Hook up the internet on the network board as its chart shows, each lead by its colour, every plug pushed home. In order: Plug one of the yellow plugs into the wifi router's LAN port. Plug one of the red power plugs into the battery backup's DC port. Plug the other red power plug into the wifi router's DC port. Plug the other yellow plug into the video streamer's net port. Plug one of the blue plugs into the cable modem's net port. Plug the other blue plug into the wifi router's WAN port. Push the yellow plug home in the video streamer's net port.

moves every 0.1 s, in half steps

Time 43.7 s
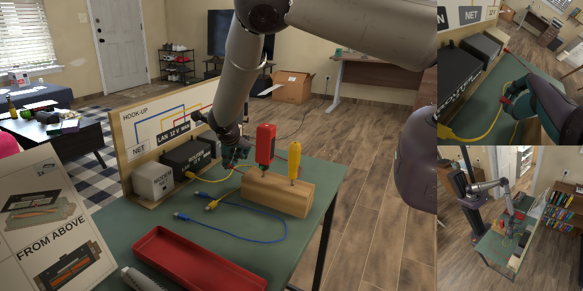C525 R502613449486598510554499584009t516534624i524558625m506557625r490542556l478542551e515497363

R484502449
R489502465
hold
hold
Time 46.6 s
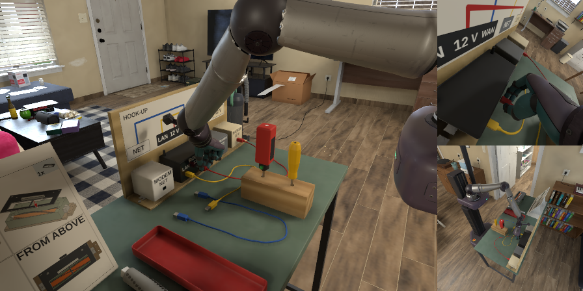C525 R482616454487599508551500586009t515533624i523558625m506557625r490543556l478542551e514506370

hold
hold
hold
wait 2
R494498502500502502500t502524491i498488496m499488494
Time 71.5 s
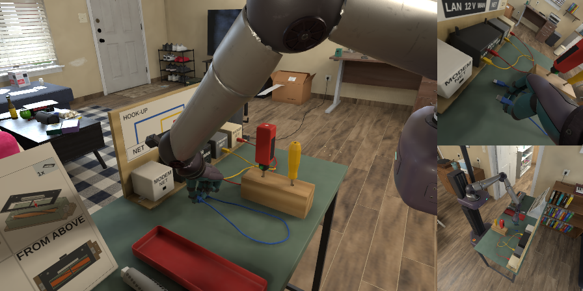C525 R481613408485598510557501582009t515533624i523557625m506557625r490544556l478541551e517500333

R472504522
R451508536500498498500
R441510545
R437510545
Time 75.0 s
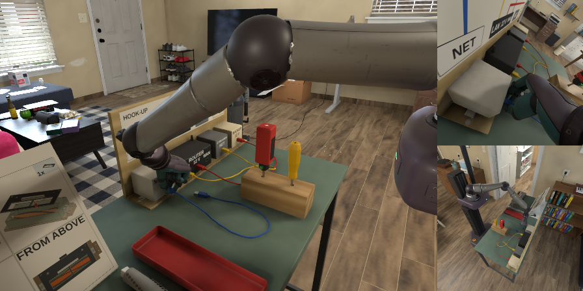C525 R459616423487599509559500580008t513534624i525556625m505557625r489543556l478541551e512515353

R483500507500508502500
R479500508500508502500
R477498508500508502500t509532485
R479498508t508531486
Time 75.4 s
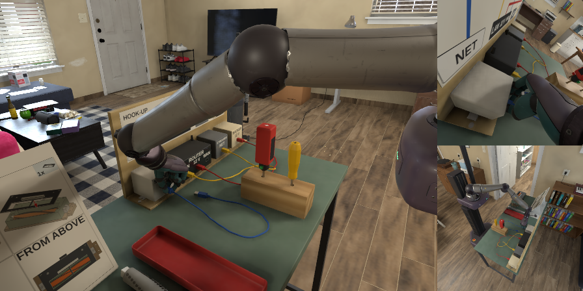C525 R458616423488599509564500577007t511534624i525556625m505558626r490543556l478541551e512518356

hold
hold
R484500505
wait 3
R482500505
R481500508
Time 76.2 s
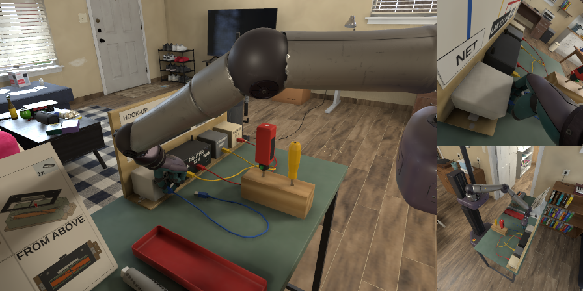C525 R458616423489599510565500576007t511534624i524556625m505558626r490543556l478541551e512520357

R479500508500498504500
hold
R479500508
hold
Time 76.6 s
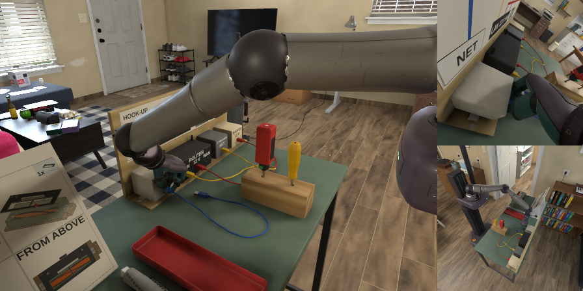C525 R458616423489599510565500576007t511534624i524556625m505558626r490543556l478541551e512520358

hold
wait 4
R492500503t504517494i498492497m501492496
R502500500t501500500i500499500m500499500
R506500498t500498500i500502500m500502500
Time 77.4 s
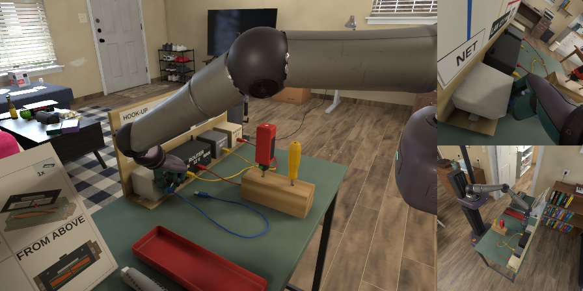C525 R458616423488599510565500576010t511533624i524557626m505559626r490543556l478541551e512519357

R506498498t500496500i500504500m499504500
R508486495t501491500i501512500m499510500r500499502l500499501
R512472495500498500500t503485500i501519499m500516499r500498505l501498503
R522454494500494500500t503490500i500519498m501511499r500499504l501498505
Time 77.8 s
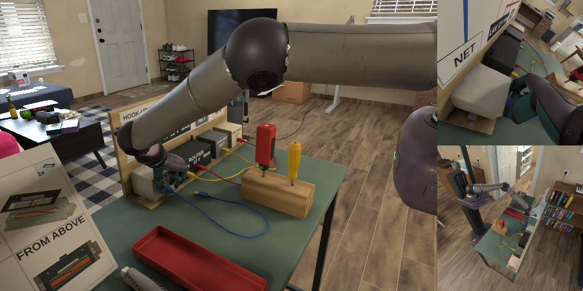C525 R458614423487599510564501577035t512522624i525571625m504572625r490542559l478540553e512516354

R534444493500486500500t503495500i499508500m502505500r501497504l501499503
R560450497500478500500t502500500i499500501r500498504l500500502
R583464506500472502500i500496501l500500502
R595488511500470502500r500500502
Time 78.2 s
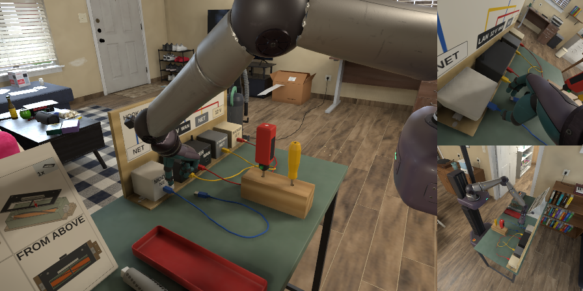C525 R467607423485599508554501584039t515520624i524574625m506574626r490540564l478539557e514503348

R593504513502470500500r500500502l501500502
R581518512502474500500l501500502
R567522509502478500500
R553522508500484500500r500501501l500500502
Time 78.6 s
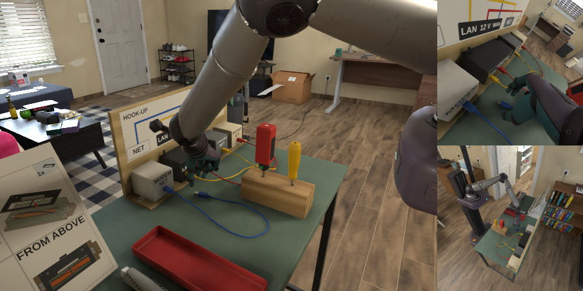C525 R480609424484599507541501591039t515520624i524574625m506574626r490540565l479539559e516497344

R539518507500490500500l500500501
R524512504500494500500
hold
hold
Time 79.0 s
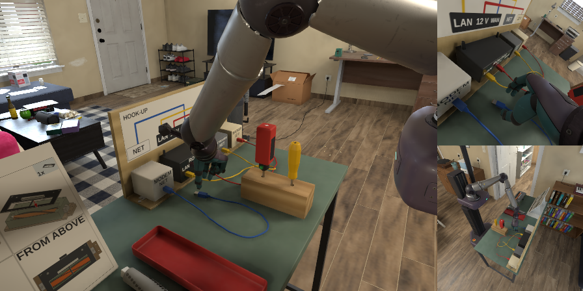C525 R484612425484599506538501593039t515520624i524574625m506574626r490540566l479539560e516497343

R504498500
hold
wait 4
R502510500t500504500i500495500m500494499
R500524498500498502500
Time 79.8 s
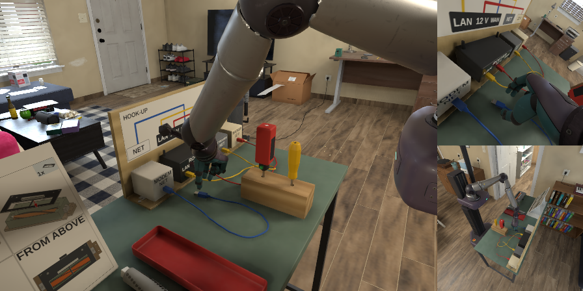C525 R484612425484599506538500593034t515521624i524571625m506571625r490540566l479539560e516497343

R500534498500496502500t500504500i500495500m500495500
R500536498t500504500i500495500m500496500
R502536500502496500500m500497500
R504536502t500503500
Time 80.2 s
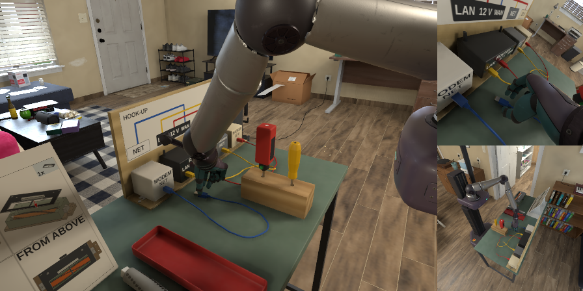C525 R483618425484598506536500593025t515526624i524565625m506566625r490540566l479539560e515502343

R504534504t500501500i499500500m500501500
R502528506t501507499i499496499m500497499r500500499l500500499
R504520506t500502500i500499500m500499500r500499500l501500500
R504510504t501510498i500495499m500495499r500500499l500500499
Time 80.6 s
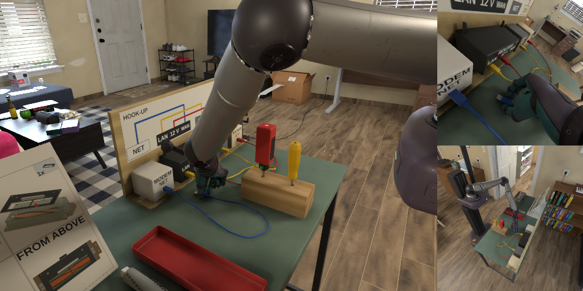C525 R484623425484598507535500593019t516530624i523563625m506564625r490540566l479539559e514507343

Rt499498501i500501501m500501501r500500501l500500501
Rt499498501
Rt499496501
Rm500503501
Rt500505500i501494500m500497501
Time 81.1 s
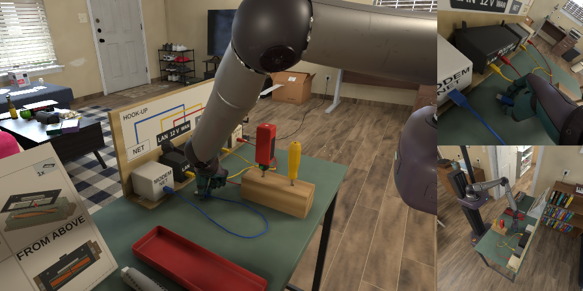C525 R484623425484598507535500593019t515529624i523564626m506563624r490540566l478539560e514507343

hold
Rt500505500i500493500
Ri500493499m500496500
Rt500500499i499498499m500495500
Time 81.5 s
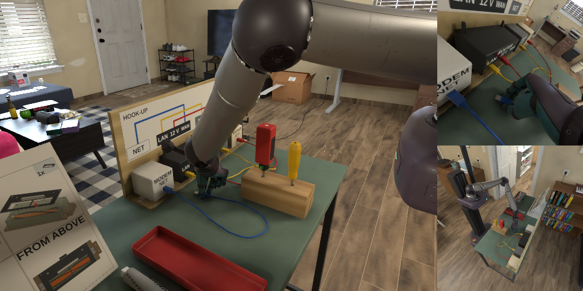C525 R484623426484598507536499593011t515533625i524558626m506561625r490540566l478539560e514507344

Rt500502499i499497499m500499500
Rt501510497i499495498m500499499r500500499l501500499
Rt502517496i499492498m500497498r500500497l501500497
Rt502520494i498490497m499494497
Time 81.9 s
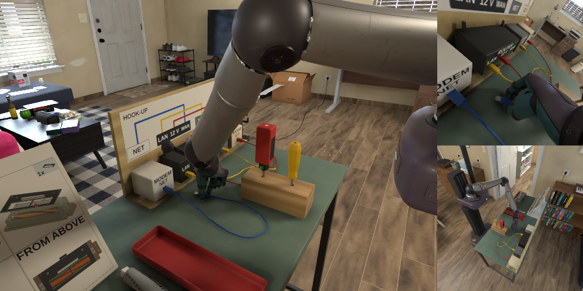C525 R484623426484598507536499593010t515533624i524557626m506560625r490540565l479539559e514507343

Rm499493497r500500497l501500497
Rr500500497l501500497
Rt503517494r500500497
Rr500500497l500500498
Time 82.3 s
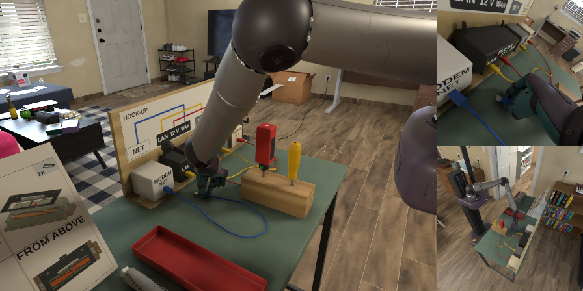C525 R484623425484598507535500593009t514534624i524557626m506560625r490540561l480539555e514507343

Rr500500497l500500498
hold
Ri498489496r500501497l500501498
hold
hold
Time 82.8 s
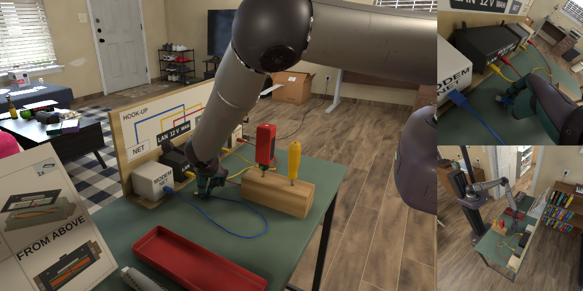C525 R484623425484598507535500593009t514534624i525557626m506560625r491541557l479540552e514507343

R502488500
R504474502r499501499l500501499e503474508
R513460509500504502500t503515495i497491496m500494498
R528454520500510502500t503512496i498492497m500495498r499501499
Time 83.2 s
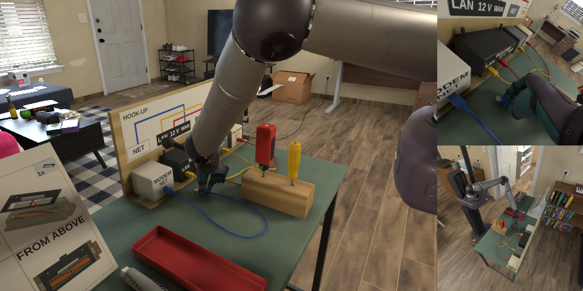C525 R484619426483598507536500593009t514534624i524557626m506560625r490541556l478541551e514504344

R543452537500518500500r500502499l500501499
R558454554500524500500
R570460571498530500500
R575470583500532500500
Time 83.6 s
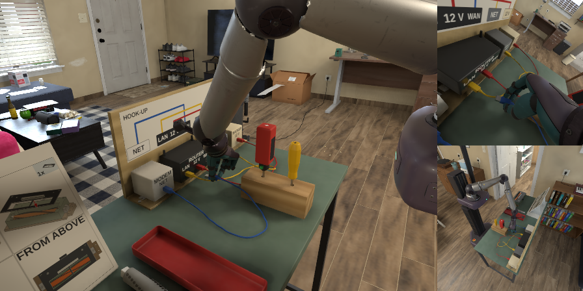C525 R492613433484598508547500588009t515534624i524557626m506560625r490543556l478542550e515498349

R573482585500532500500
R564492579500530500500
R555502568500526500500
R547510559500522500500
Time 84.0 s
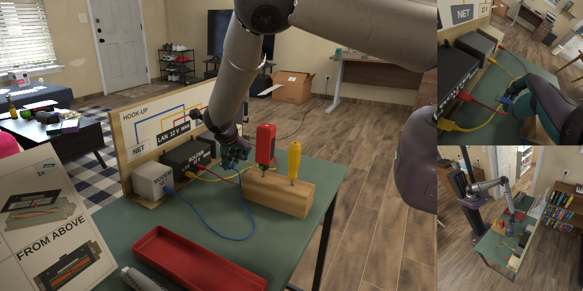C525 R503611447486598511562500578009t515534624i525557626m506560625r490543556l478542550e515497359

R536514545500516500500
R529514534500512500500
R517510519
hold
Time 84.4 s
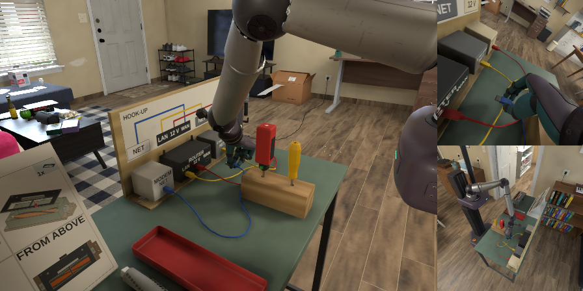C525 R507613453487598512567500574009t515534624i525557626m506560625r490543556l478542550e515500365

hold
hold
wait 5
R489502509
R475506520500498500500
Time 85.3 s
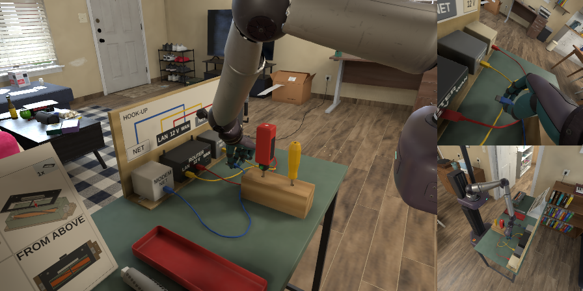C525 R507614453487598512567500574009t515534624i525557626m506559625r490543556l478542550e515500365

R460510531498498498500
R453510536498496496500
R451508536t501513497i498491497m500496499
R454504534t501513496
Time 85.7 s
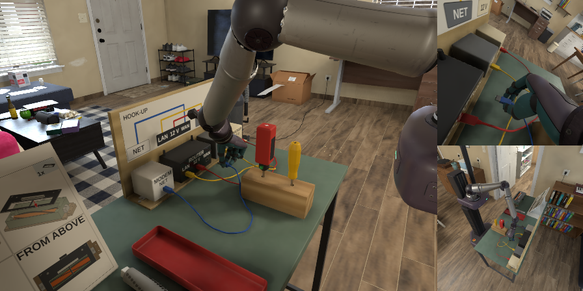C525 R500615458488599511566500575009t515534624i525557626m506560625r490543556l478542550e514505370

R462502527
R471500520m500495498
R483500513
hold
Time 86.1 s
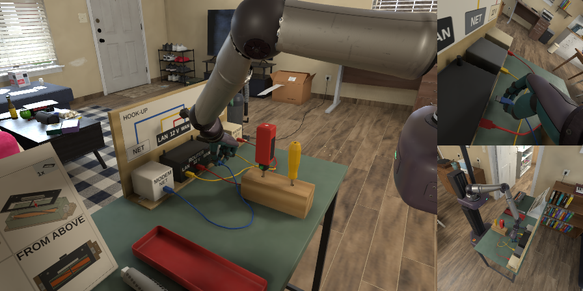C525 R494616462489599511566499575009t514534624i525557626m506560625r490543556l478542550e515508373

R498498504500500502500
hold
hold
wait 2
R498498504
